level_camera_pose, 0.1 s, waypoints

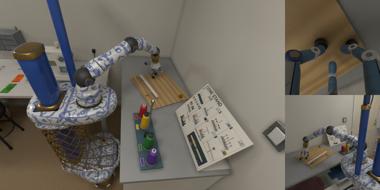R 192 712 1135, 17 97 19, 68 -26 69, 36, tips 0 -25 146, 23 13 147, -23 13 146. Base. Camera 1603, 6 66 75, 100 -9 0
R548678534517597519568474569036t500500500i500500500m500500500 B500500500

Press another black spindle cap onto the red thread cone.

R548679534516597519568476569042t500491502m500499500
